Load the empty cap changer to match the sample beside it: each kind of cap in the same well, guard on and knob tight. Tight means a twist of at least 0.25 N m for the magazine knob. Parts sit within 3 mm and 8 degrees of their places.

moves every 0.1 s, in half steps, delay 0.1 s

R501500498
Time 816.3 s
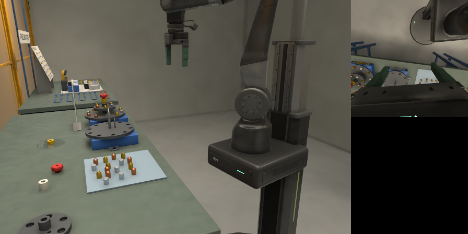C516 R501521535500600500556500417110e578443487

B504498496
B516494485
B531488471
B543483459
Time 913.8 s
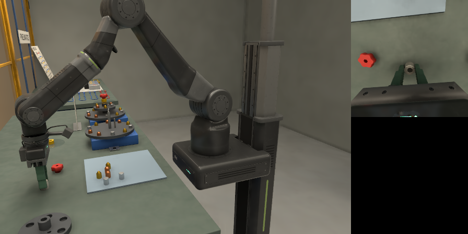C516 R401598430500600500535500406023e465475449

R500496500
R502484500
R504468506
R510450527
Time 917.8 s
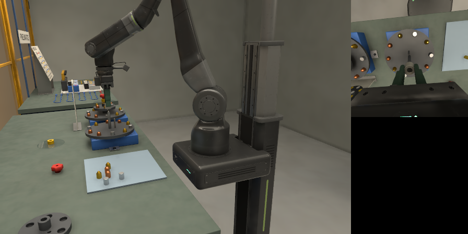C516 R428564527500600500535500406023e495449496

R502560498
R502568500
R502568498
R502554498
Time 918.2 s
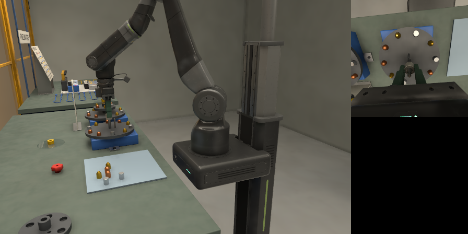C516 R428577527500600500535500406023e486453498

R500534498500500500515
R502516498
hold
hold
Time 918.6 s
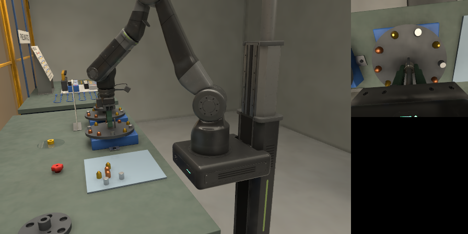C516 R428584527500600500535500406029e482455499

hold
R502498500
R502496500
R502484500
R502464498
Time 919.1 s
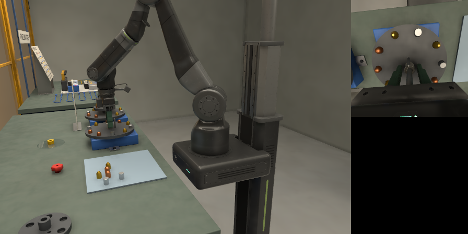C516 R428583527501600500535500406038e483455499

R502434498
R502414498500500500506
R502410494
R501424484
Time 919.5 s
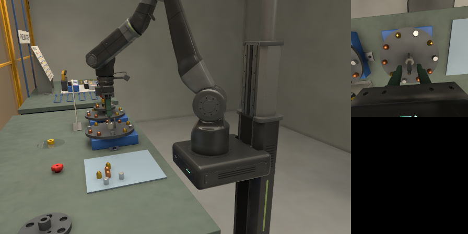C516 R428567526500600500535500406044e494450496

R500452454
R498478422500504500500
R498498398500508500500
R499508388500512500500
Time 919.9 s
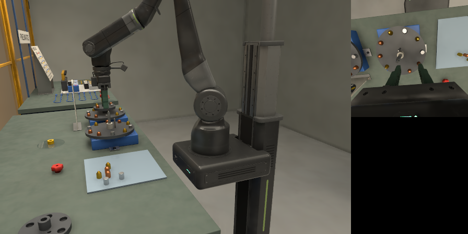C516 R428560512500600500532500405044e500448490

R499514386500514500500
R499514386500514500500
R497516383498514502500
R497518383498514502500
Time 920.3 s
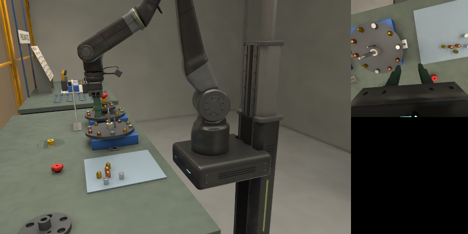C516 R427563487500600501522501402044e500448483

R499520386498514500500
R499520386498514500500
R497520385498514500500
R497520383498516500500
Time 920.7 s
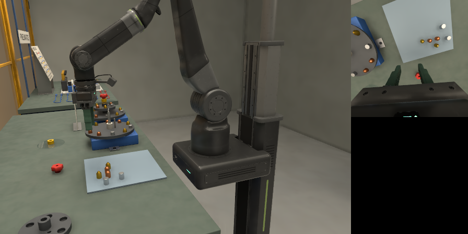C516 R427568463500600501512501401044e497450474

R497520383500516500500
R499522386500514500500
R499522386498514500500
R497522387498514502500
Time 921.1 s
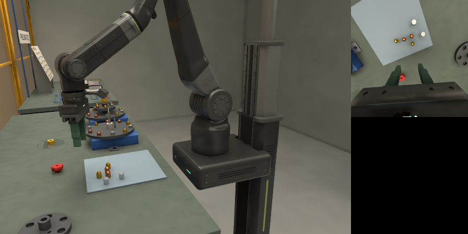C516 R426572438500600501501501400044e492454462

R497522387498514502500
R497522385498514500500
R497522385498514500500
R499524388498514500500
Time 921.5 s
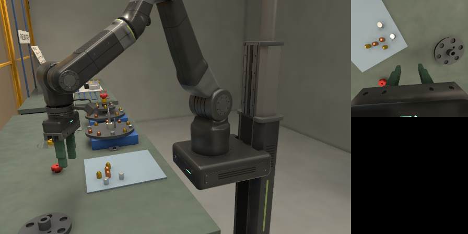C516 R425577414500600501491501400044e488460449

R499526390498514500500
R499526390498514500500
R498530394498512502500
R497534406498508502500
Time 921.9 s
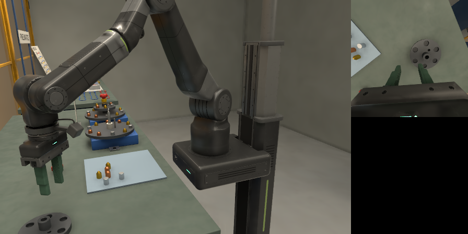C516 R425583390500600501481501402044e485469435

R499534438
R500530470
R501516492
R500504502500500500500
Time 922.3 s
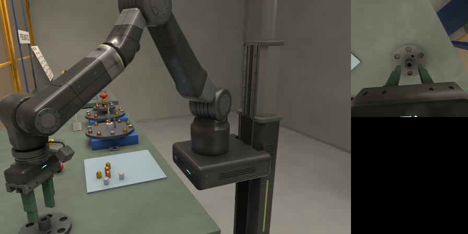C516 R425589381500600500479500402044e483476428

R500498504
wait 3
R502498504
R502498506
hold
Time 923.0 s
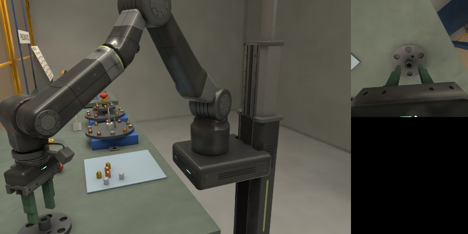C516 R424589381500600500479500402044e483476428

hold
hold
R502508502
R502520502
R502528502
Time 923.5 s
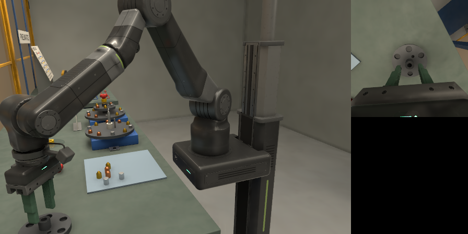C516 R425591382500600501479500402044e482476427

R502526502
R502514502
hold
R500498502
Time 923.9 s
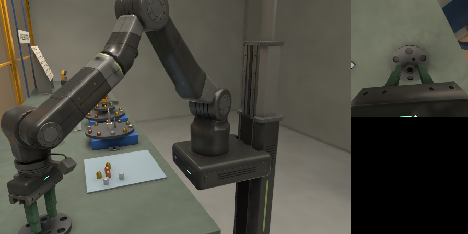C516 R425595382500600501479501402044e481478426

R500498502498500500470
hold
R502498502500500500500
hold
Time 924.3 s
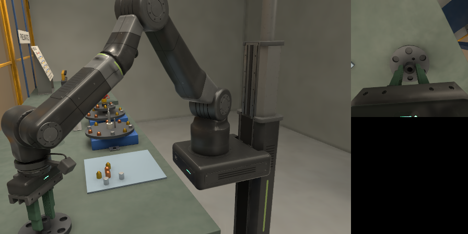C516 R425595382500600500479500402025e481478426

hold
hold
R502492502
R502478502
R501464518
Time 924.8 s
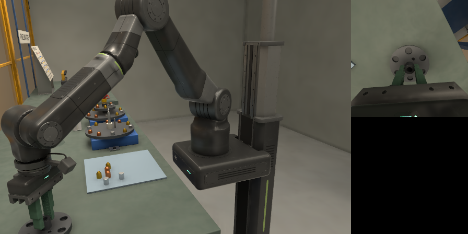C516 R425594382500600500479500402025e482477427

R500454544500498500500
R502454572500492500500
R505456593500486500500
R504462605500480500500
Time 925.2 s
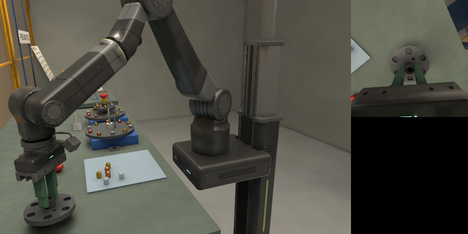C516 R425585395500600500485500401025e485468437

R503466609500476500500
R503468609500474500500
R503468609502472500500
R503468609502472500500
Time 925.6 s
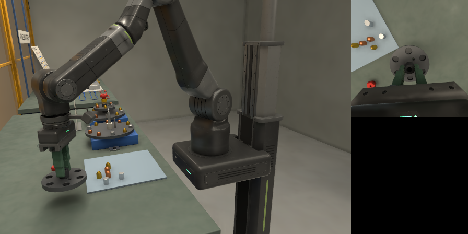C516 R425578418500600500504500400025e488459451

R503468609502474500500
R503470609500474500500
R503470609500472500500
R503470609502472500500
